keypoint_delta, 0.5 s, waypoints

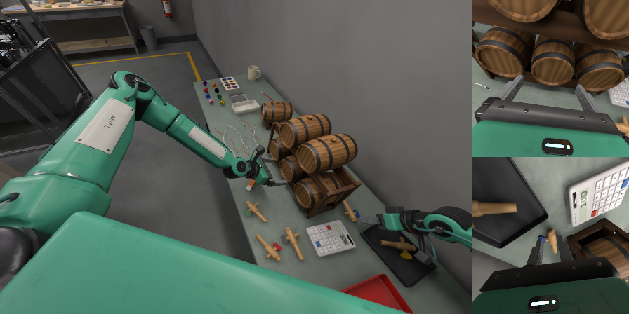R 481 617 217, -24 90 36, -97 -22 -10, 29. L 170 577 409, 84 47 28, 31 0 -95, 110. Base. Camera 681, 0 76 64, 100 0 0

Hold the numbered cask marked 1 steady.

R485546520501500501501500501 L500500500 B500500500
